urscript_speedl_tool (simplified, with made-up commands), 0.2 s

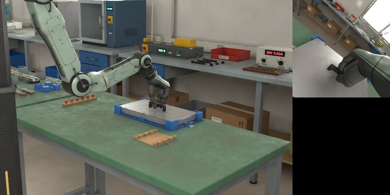R 56 561 1987, 0 100 -5, 70 4 71, 9, tips 20 43 148, 30 71 150, 8 71 149, -13 52 68. Base. Camera 624, 0 26 97, 100 0 0

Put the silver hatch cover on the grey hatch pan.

speedl(in_tool([-0.001, 0.004, 0.012, 0.00, 0.00, 0.00]), a=5)
rq_move(255)
set_thumb([-0.004, -0.019, 0.009])
set_index([0.000, 0.010, 0.004])
set_middle([0.005, 0.005, 0.005])
set_ring([0.000, 0.000, 0.000])
set_base([0.000, 0.000, 0.00])
